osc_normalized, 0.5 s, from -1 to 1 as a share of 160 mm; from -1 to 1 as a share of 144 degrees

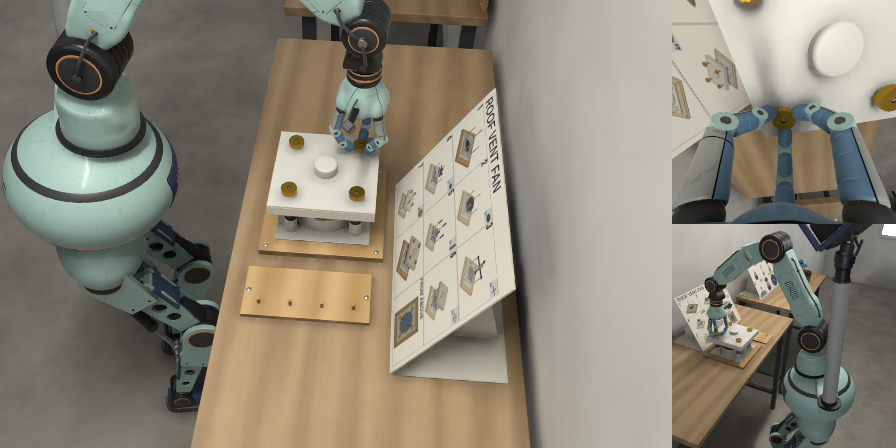R 430 -164 133, 0 -1 -100, -50 86 -1, 23, tips 0 -19 146, 17 9 146, -17 11 147. Base. Camera 160 -1111 1071, 15 62 -77, 98 -22 1

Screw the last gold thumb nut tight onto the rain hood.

[0.007, 0.000, -0.004, 0.000, -0.004, -0.400, 0.91, 0.000, 0.026, -0.011, -0.034, -0.017, -0.017, 0.032, -0.020, -0.021, 0.000, 0.000, 0.000]
